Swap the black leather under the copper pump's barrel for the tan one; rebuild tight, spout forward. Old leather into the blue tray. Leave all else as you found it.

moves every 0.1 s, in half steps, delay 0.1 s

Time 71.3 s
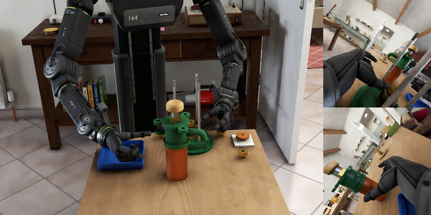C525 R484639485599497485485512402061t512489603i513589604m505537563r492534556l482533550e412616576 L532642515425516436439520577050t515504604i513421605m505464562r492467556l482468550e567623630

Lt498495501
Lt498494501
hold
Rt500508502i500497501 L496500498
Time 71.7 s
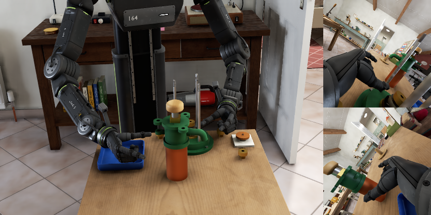C525 R484639484599497485485512402061t512489603i513589604m505537563r492534556l482533550e412616577 L533642514425516436439520577047t513502604i513421605m505464562r492467556l482468550e568623629

Rt500514502i500492502 L474502480
Rt500516501i500489501 L449504464
Rt500512500i500488500 L432506471
Rt500499500i500496500 L435506495
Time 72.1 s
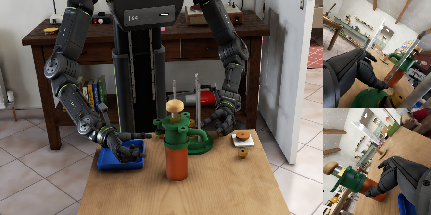C525 R485639484599497485485512402045t513501605i513581606m505537563r492534556l482533550e412616576 L530642511425516436439520577045t513500604i513421605m505464562r492467556l482468550e565623626

Rt500507500i500491500m500500499r500500499 L467498526
Rt500502500i500497500m500500499 L503490546
Rt500506500i500495500 L529490561
Rt501513498i501488499m500500498r500500498l500500498 L544490560t504512499
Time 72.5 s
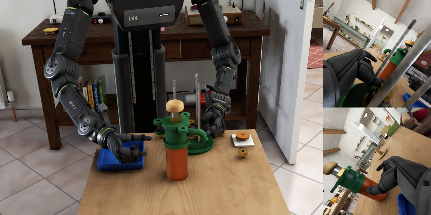C525 R485639484599497485486512402033t512508605i513571605m505537562r492534555l482533550e412616576 L523643511425516436439520577035t510490605i513421605m505464562r492467556l482468550e559626628

Rt500499500i499500500m500500501r500500501l500500501 L548494526t505515499
Rm500500501r500500501l500500501 L542498483t505518498
Ri499507500 L510502447t503515498
L472506438t500503499
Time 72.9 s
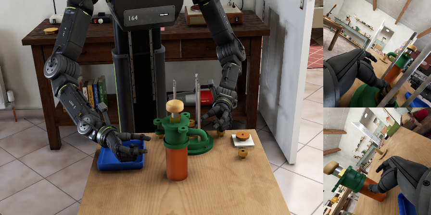C525 R484638485599497485485512402029t513511605i512569605m505537562r492533556l482533550e412616577 L530642516425516436439520577046t514501604i513421605m505464562r492467556l482468550e565625632

L442508461t498496501
L436506496t498494501
L465498530
L501490547
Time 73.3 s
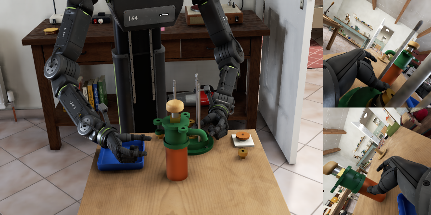C525 R484639484599497485485512402034t512508605i512572605m505537562r492534556l482533550e412616577 L524643509425516436439520577047t513502604i513421605m505464562r492467556l482468550e560625624

L528490559
L545490561t503511499
L552494541t504513499
L553496512t505515498
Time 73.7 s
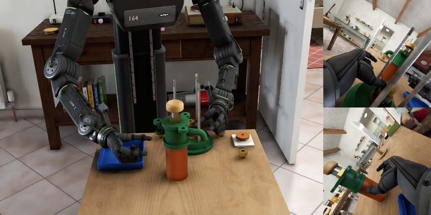C525 R485639484599497485486512402034t512508605i512572605m505537562r492534556l482533550e412616577 L528642517425516436439520577038t511493605i513421605m505464562r492467556l482468550e564626635

L536498478t502508499
L513500457t500499500
L477502444
R500498503 L448504446t499496501
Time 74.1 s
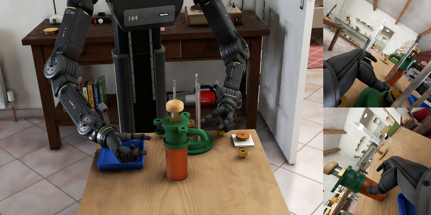C525 R485639484599497485485512402034t512508605i512572605m505537562r492534556l482533550e412616576 L533642515425516436439520577049t514504604i513421605m505464562r492467556l482468550e568623631

L433506469
L433506499
L465500530
L502490549
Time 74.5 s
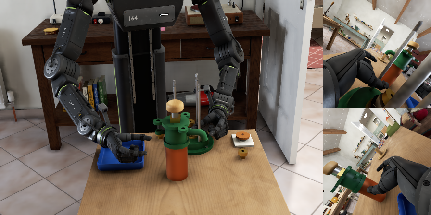C525 R484639484599497485485512402034t512508605i512572605m505537562r492534556l482533550e412616577 L524643509425516436439520577045t513500605i513421605m505464562r492467556l482468550e560624624

L531490560
L548490562t502513498
L553492542t504514498
L550496512t504516498
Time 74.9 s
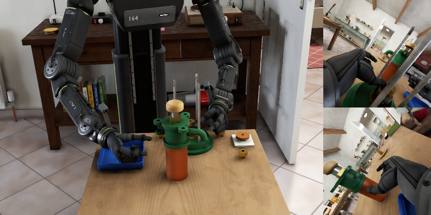C525 R485639484599497485486512402034t512508605i512572605m505537562r492534556l482533550e412616577 L527642516425516436439520577036t510490605i513421605m505464562r492467556l482468550e562627633

L536498478t502508499
L514500456t500499500
L480502445t499496501
L451504447t499496501
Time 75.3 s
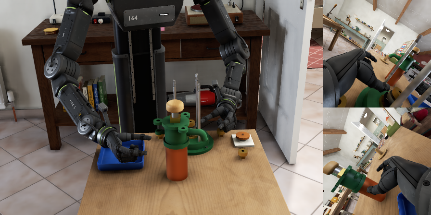C525 R485639484599497485485512402034t512508605i512572605m505537562r492534556l482533550e412616577 L533642515425516436439520577049t514504604i513421605m505464562r492467556l482468550e568623631

L431508470
L433506499
L465500530
L502490549
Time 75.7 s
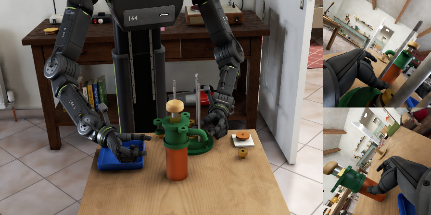C525 R484639484599497485485512402034t512508605i512572605m505537562r492534556l482533550e412616577 L523643509425516436439520577044t513499605i513421605m505464562r492467556l482468550e559625626

L531490560
L546490560t502511499
L552492541t503514498
L555496518t503507499i500504500
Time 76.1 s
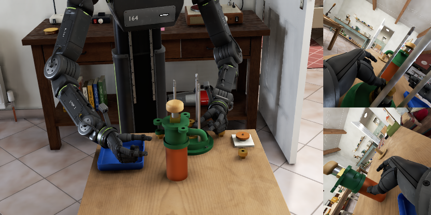C525 R485639484599497485486512402034t512508605i512572605m505537562r492534556l482533550e412616577 L527642516425516436439520577035t510490605i513421605m505464562r492467556l482468550e562627633

L558498516504500499500t501499499i500507500
R501500502 L557500532509498498500t500492500
R504500515498494507500 L531504560520496497500i500507500
R506498531495488514500 L496510579531494494500t500495500i500506500
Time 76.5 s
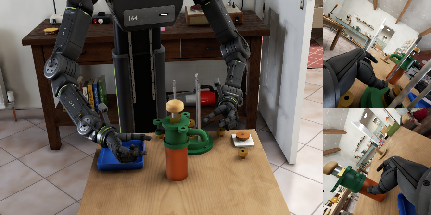C525 R485639484599497485486512402034t512508605i512572605m505537562r492534556l482533550e412616577 L536642520425518436439519577038t513496604i513427605m505464562r492467556l482468550e570624636

R509498548493480523500 L465516585538494491500t500496500
R510500558492476529500 L451520578540492489500t500496500
R514500565490474533500 L446518542534492492500t500498500i500503500
R517502568491472535500 L442514504524494494500t501491500i501510500m500500499r500500498l500499499e406518496
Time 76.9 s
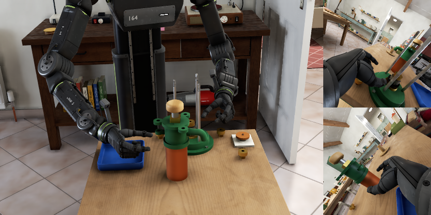C525 R486639491600507494493507401034t512508605i512572605m505537562r492534556l482533550e406613576 L533645533428533439437507578030t513490604i513433605m505464562r492467556l482468550e555631652

R518502569491470535500 L445508472t500499500i500501500m499500500r500499500l500500501e439510466
R518502569491468535500 L449502456i500498500l500500501e458504452
R518502572490468536500 L453500453m500500501r500500501
R518500572490470536500 L459498456t500498500i500503500
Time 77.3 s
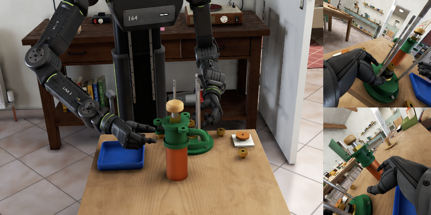C525 R489640502596526508508502400034t512507605i512572605m505537562r492534556l482533550e398606574 L524647531430541441435500576024t513487604i513436605m505464562r492466555l482467550e542634650

R518500572490470536500 L471498472t500491500i500510500
R519504567491472535500 L486496485t500488500i500512500
R523516556494476528500 Lt500489500i500510500
R525526542496484521500 Lt500500499i500502499m500500499r500500499
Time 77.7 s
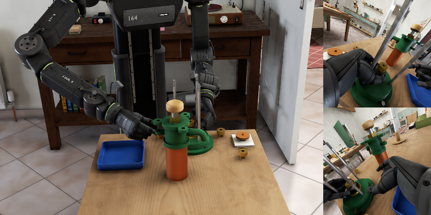C525 R492641514587545521524500403034t513507605i512572605m505537562r492534556l482533550e393594568 L519647525430541441435500576017t513481604i513440606m505464563r492466556l482467550e537634644

R520524525497490512500 Lt501493498i502510497m500500498r500500498l501499498
R513514513 Lt502484495i503518494m500500497r500500497l501500498
Lt502481494i503520493
L500498503t502479494i503522493m500500497r500500498l500500498
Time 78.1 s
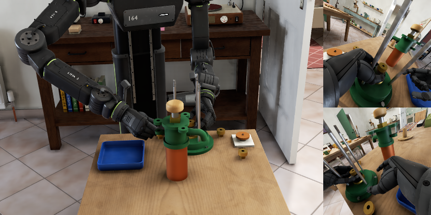C525 R495646519581553526531500405034t512507605i512572605m505537562r492534556l482533550e395591564 L519647525430541441435500576014t513480604i513442605m505464561r492466554l482467549e537634644

Lm500500497r500500498
Lr500500498l501500498
Lm500500497r500500498l501500498
hold
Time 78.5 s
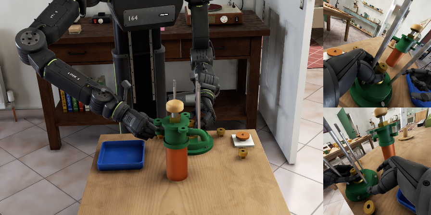C525 R495646520580553527531500405034t512507605i512572605m505537562r492534556l482533550e395590564 L519647525430541441435500576013t512479604i515442605m505464557r492466552l482467547e537634644

R501500502 Lt503480493m500500497r500500498l500500498
R510512503
R516524505
R516524505 Lt504480494m500499499r500499498l500499499
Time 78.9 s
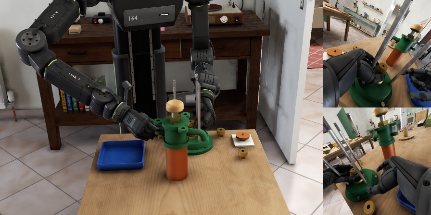C525 R496647520580553527531500405034t512507605i512572605m505537562r492534556l482533550e396592564 L519647525430541441435500576013t512479604i515442605m505464554r492466550l482467545e537634644

hold
hold
hold
Li501522492m500499499r499499499l500499499
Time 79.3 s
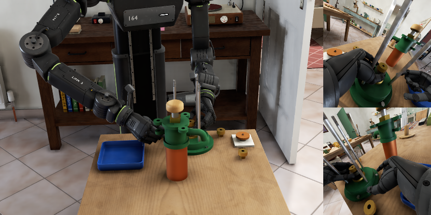C525 R497649520580553527531500405034t512507605i512572605m505537562r492534556l482533550e397594564 L519647525430541441435500576014t513478604i515442606m505463553r492465548l482466544e537634644

hold
hold
L500486503e506500498
L500472503e515498496
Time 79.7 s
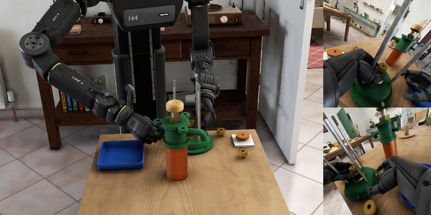C525 R497649520580553527531500405034t512507605i512572605m505537562r492534556l482533550e397594564 L519647525430541441435500576014t514479604i513442605m505462552r491464548l482465543e537634644

L498460501e522498493
L498454501e528496491
L498454501e530496490
L500454503e533496490
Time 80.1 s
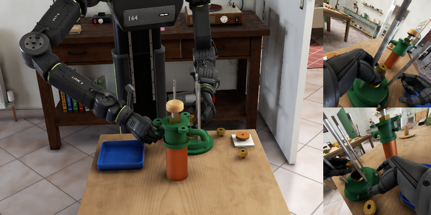C525 R497649520580553527531500405034t512507605i512572605m505537562r492534556l482533550e397594564 L518640525431541441435500576014t514479604i513443605m505462552r491464547l482465543e541633643

L502450503e536494488
L504442505e542494485
L510432510e553490484
L513418513e554488481
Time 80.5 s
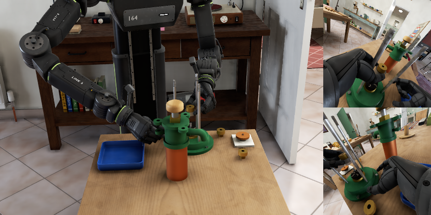C525 R497649520580553527531500405034t512507605i512572605m505537562r492534556l482533550e397594564 L519631525431541441435500576014t514479604i513443605m505462552r491464547l482465543e547633641

L511398511e544486471
R505498504 L507382509e528484461
R519498505 L504370505e518484445
R536500507 L505368504e515480435
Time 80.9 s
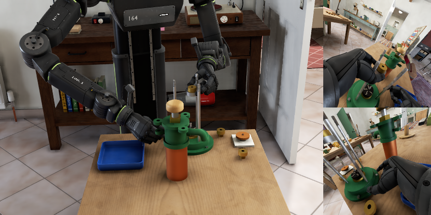C525 R498649520580553527531500405034t512507605i512572605m505537562r492534556l482533550e398594564 L520613526431541441435500576014t514479604i513443605m505462552r491464547l482465543e553630636

R549500508 L526384500e529476440
R555498508 L556408500
R557498512 L592442498
R557498512 L616470496
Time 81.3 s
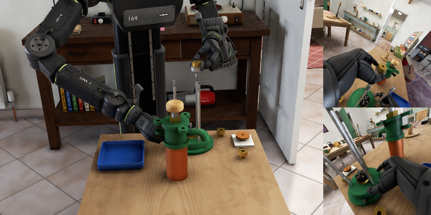C525 R505649521580553527531500405034t512507605i512572605m505537562r492534556l482533550e402595562 L525598526431541441435500576014t514479604i513443605m505462552r491464547l482465543e557627629

R555498513 L630492495
R551498511 L633506496
R536498507 L623532496
R519498505 L606560497
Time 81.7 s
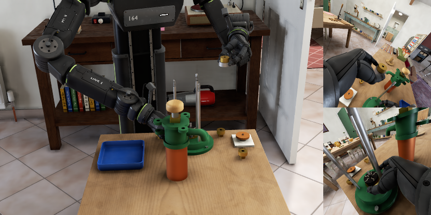C525 R515649523580553527531500405034t512507605i512572605m505537562r492534556l482533550e410596559 L549598525430541441436500576014t514479604i513443605m505462552r491464547l482465543e572621632

L574592498500498500500
L544614501t501479493r500499499
L517630502
L505634504
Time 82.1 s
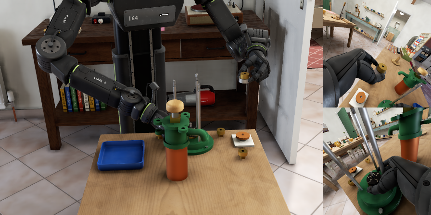C525 R516649523580553526531500405034t512507605i512572605m505537562r492534556l482533550e410596559 L559615524430540441435500576014t514479604i513443605m505462552r491464547l482465543e574622640

L500636503
L500634503
L500626503
L500610503
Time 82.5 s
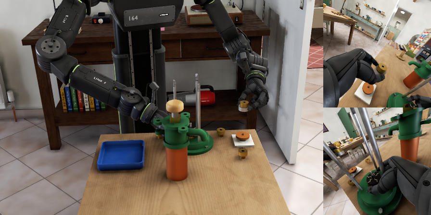C525 R516649523580553526531500405034t512507605i512572605m505537562r492534556l482533550e410596559 L559635524430540441435500576014t513479604i513443605m505462552r491464547l482465543e572624643

L500588503
L500564503
L501538502
hold
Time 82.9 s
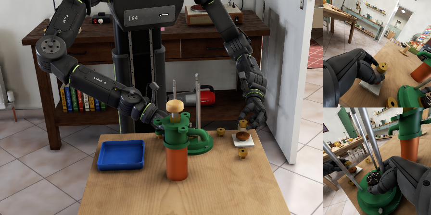C525 R516649523580553526531500405034t512507605i512572605m505537562r492534556l482533550e411596559 L559649524430540440435500576014t513479604i513443605m505462552r491464547l482465543e573623643

hold
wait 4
L497496502
hold
hold
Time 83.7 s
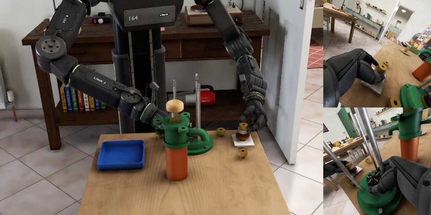C525 R516649523580553526531500405034t512507605i512572605m505537562r492534556l482533550e410596559 L559651524431541441435500576014t513479604i513443605m505462552r491464547l482465543e574623642

hold
R498498501 L497504502t502481494i503520493
R497498500t500502500i500497500 L497510502t501483495i502518494
Rt500507500i500491500 L497514502t501485496i502517495
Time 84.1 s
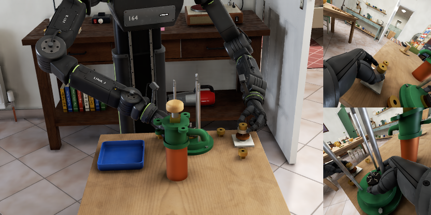C525 R516649523580553526531500405034t512508605i512572605m505537562r492534556l482533550e410596559 L558651525431541441435500576014t513479604i513443605m505462552r491464547l482465543e573623642

Rt500511500i500488500 L500514503i502515495
Rt500511500i500488500 Lt501486496i502515496
Rt500510500i500488500 Li502514496
Rt500502499i501496499r500500499 Lt500487497i502513497
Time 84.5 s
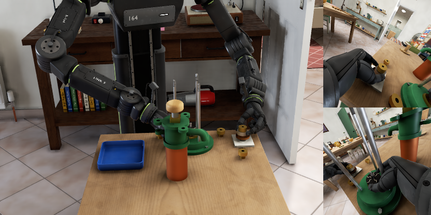C525 R516649523580553526531500405022t513515605i512563606m505537562r492534556l482533550e410596559 L558653525431540440435500576015t514480604i512443605m505462552r491464547l482465543e574622642

Rt501508498i502491498m500500498r500500498l500500498
Rt501513497i503486496m500500497r500500497
Ri502487497l501500498
Rt500515497i501485497m500500497r500500498l501500498 Li501512497
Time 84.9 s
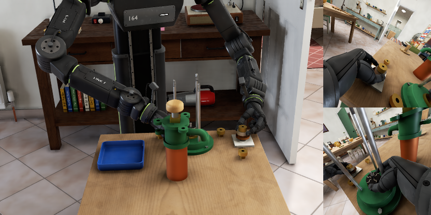C525 R516649523580553526531500405022t513515605i513562605m505537560r492533553l482533548e410596559 L559653525431541440435500576015t514480604i513443605m505462552r491464547l482465543e574622642

Rt501515497m500500497r500500498
Rr500500498l500500498
Rm500500497r500500498l500500498
hold
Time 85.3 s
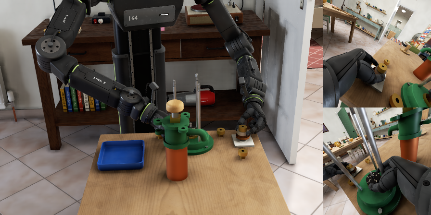C525 R516649523580553526531500405021t513515605i512562605m505537556r492533551l482533546e410596559 L559653525431540440435500576015t514480604i513443605m505462552r491464547l482465543e574622642

Rm500500498r500500498l500500498
Rt501514497m500500498r500500498
hold
hold
Rm500501499r500501499l500501499 L498498501
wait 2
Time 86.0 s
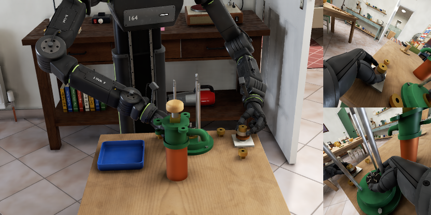C525 R516649523580553526531500405021t513515604i512562605m505537554r492533549l482533544e410596559 L559653525431541440435500576015t514480604i513443605m505462552r491464547l482465543e574622642

hold
Rr500501499l500501499 Lt499487497
hold
hold
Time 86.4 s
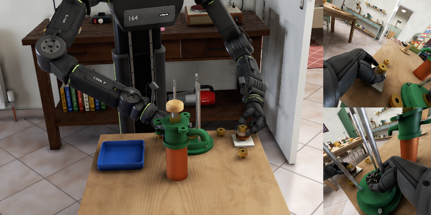C525 R516649523580553526531500405022t513515604i512562605m505538553r492534548l482534543e410596559 L558653525431541440435500576015t513480604i513443605m505462552r491464547l482465543e574623642

hold
R498486501t500514498r499501500 Lt499491498i501509498
R498472501 Lt500497500i500503500
R498460501 Lt500501500i500499500
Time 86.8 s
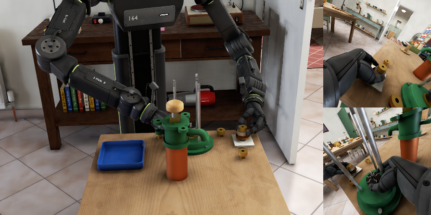C525 R516649523580553526531500405022t513515604i512562605m505538553r492535547l482535543e410596559 L558653525431541441435500576015t513480604i513443605m505462552r491464547l482465543e574623642

R498456501 Lt500501500i500499500
R500456503 Lt500502500i500498500
R498456501 Lt500502500i500498500
R497452502 Lt500506500i500493500m500501502r500500501l500500501
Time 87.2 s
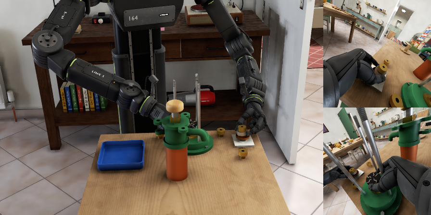C525 R516643523580553526531500405022t512515605i512562605m505538553r491536547l482535543e409590557 L558653525431541441435500576019t513482605i513441606m505462552r491464547l482465543e574623642

R496446501 Lt500510500i500489500m500501505r500502503l500501503
R489434499 L498504501505500494500r500502506
R485422497 L496510501510500487500t500505500m500500505r500501503l501502505
R485404497 L496512501514500482500m500500505r501502503l500500503
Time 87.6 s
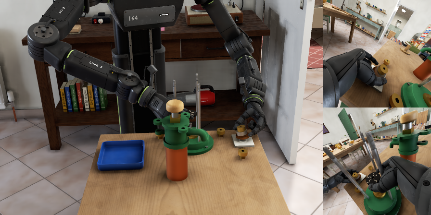C525 R515633522580553526531500405022t512515605i512562605m505538553r491536547l482535543e406580554 L558653525431542441435500576033t513492605i513430606m505463557r491466551l482466545e572624642

R489388499 L496512501515500483500r500501503
R493376500 L498508501510500487500m500501503l500500501
R497374502 Lr500500502l501501502
R500388503
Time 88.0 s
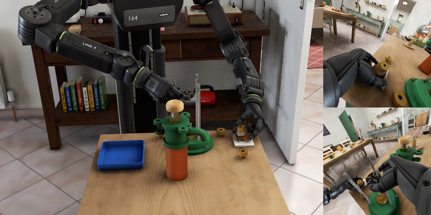C525 R513617522581553526531500405022t512515605i512561605m505538553r491536547l482535543e403568552 L558656525435552445435500576034t513492605i513430606m505463561r492467554l482466548e569625641

R501410502 Lr500500501
R500442503
hold
hold
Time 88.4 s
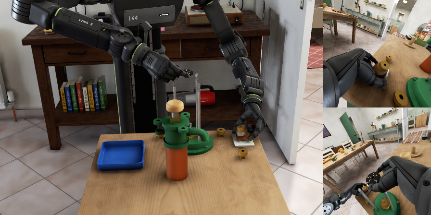C525 R513601522580553526531500405022t512515605i512561605m505538553r491536547l482535543e402554551 L558656525436553445435500576033t513492605i513430606m505464562r492467555l482467550e569626641

hold
hold
R470500498
R440502491 L500498500t500498500i500501500
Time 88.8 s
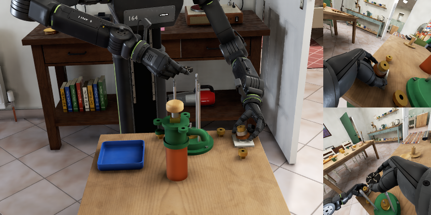C525 R513600522580553526531500405022t512515605i512561605m505538553r491536547l482535543e402553552 L558656525436553445435500576033t513492605i513430606m505464562r492467555l482467550e568626641

R404512481500504503500 L500498500t500492500i500507500
R386526474499510508500 L500498500t500488500i500511500
R386548467498520517500e444496536 Lt500489500i500511500
R395568462497528522500e460502526 Lt500496500i500502500
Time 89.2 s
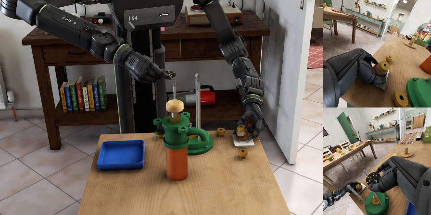C525 R498603518580555524528501404022t512515605i512561605m505538553r491536547l482535543e393552556 L558656524436553445435500576024t513486605i512435606m505464562r492467555l482467550e569625641

R404582458497532525500e473516518 Lt500497499i501507499
R407588455496534528500e478526514 Lt500492498i501512497m500500498r500500498l500500498
R410592456496534528500 Lt501488497i502516496m500500497
R417596461496532528500 Lt501487498i502514497r500500497l501500498
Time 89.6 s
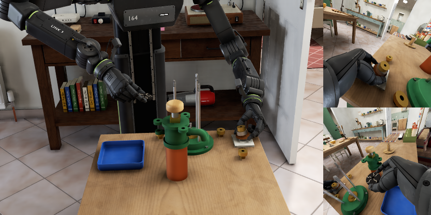C525 R479619509573568507508502400022t512515605i512561605m505538553r491536547l482535543e386556561 L558656524436553445435500576023t513486604i512437605m505464560r492467554l482467549e569626641

R436608469497526522500 Lt501485497i502515497m500500497l501500498
R457616480497518515500 L500496503m500500497r500500498
R478612492e519570493 L500490503r500500498l500500498
R489594499e521564494 L500484503t501486498m500500497r500500498l500500498
